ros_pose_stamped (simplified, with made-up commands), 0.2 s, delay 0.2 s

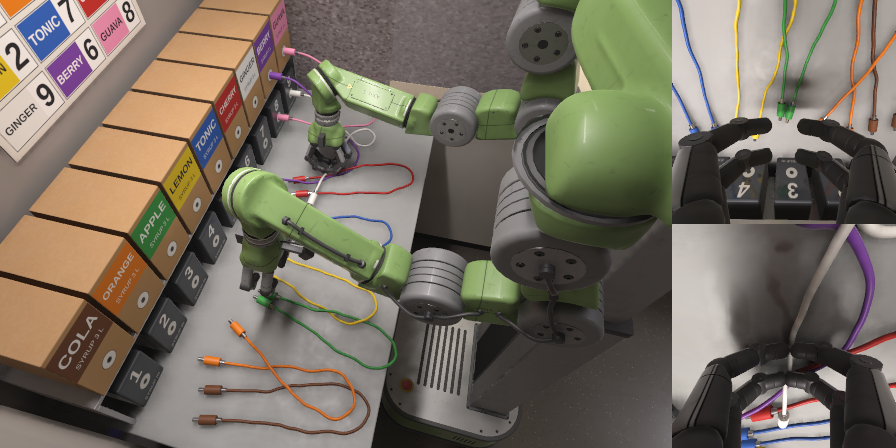R 487 -220 864, 0 19 -98, -100 1 0, 0, tips 18 -2 131, 18 14 129, -18 7 133, -18 -5 133. L 480 180 998, 10 0 -99, 0 100 0, 24, tips 18 20 131, 18 -20 131, -18 -20 131, -18 20 131. Base. Camera 221 503 1721, 19 -53 -83, -96 -27 -4
right_pose: {position: {x: 0.4872, y: -0.2197, z: 0.8643}, orientation: {x: -0.702, y: 0.706, z: 0.066, w: 0.067}}
right_gripper: {position: 0.0000}
right_thumb: {thumb_x: 0.0181, thumb_y: -0.0018, thumb_z: 0.1306}
right_index: {index_x: 0.0184, index_y: 0.0143, index_z: 0.1289}
right_middle: {middle_x: -0.0184, middle_y: 0.0070, middle_z: 0.1326}
right_ring: {ring_x: -0.0184, ring_y: -0.0049, ring_z: 0.1329}
left_pose: {position: {x: 0.4796, y: 0.1798, z: 0.9978}, orientation: {x: 0.002, y: 0.999, z: -0.002, w: 0.052}}
left_gripper: {position: 0.0242}
left_thumb: {thumb_x: 0.0184, thumb_y: 0.0203, thumb_z: 0.1308}
left_index: {index_x: 0.0184, index_y: -0.0199, index_z: 0.1308}
left_middle: {middle_x: -0.0184, middle_y: -0.0199, middle_z: 0.1308}
left_ring: {ring_x: -0.0184, ring_y: 0.0200, ring_z: 0.1308}
base: {forward: 0.0000, left: 0.0000, turn_left: 0.000}

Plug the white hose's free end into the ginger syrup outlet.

right_pose: {position: {x: 0.4557, y: -0.2194, z: 0.8732}, orientation: {x: -0.733, y: 0.674, z: 0.070, w: 0.064}}
right_thumb: {thumb_x: 0.0182, thumb_y: 0.0146, thumb_z: 0.1156}
right_index: {index_x: 0.0184, index_y: -0.0126, index_z: 0.1105}
right_middle: {middle_x: -0.0184, middle_y: -0.0235, middle_z: 0.1049}
right_ring: {ring_x: -0.0184, ring_y: 0.0256, ring_z: 0.1048}
left_pose: {position: {x: 0.4801, y: 0.1798, z: 0.9976}, orientation: {x: 0.002, y: 0.999, z: -0.002, w: 0.052}}
left_gripper: {position: 0.0240}
left_thumb: {thumb_x: 0.0184, thumb_y: 0.0206, thumb_z: 0.1307}
left_index: {index_x: 0.0184, index_y: -0.0194, index_z: 0.1303}
left_middle: {middle_x: -0.0184, middle_y: -0.0194, middle_z: 0.1303}
left_ring: {ring_x: -0.0184, ring_y: 0.0196, ring_z: 0.1303}
base: {forward: 0.0001, left: 0.0000, turn_left: 0.000}
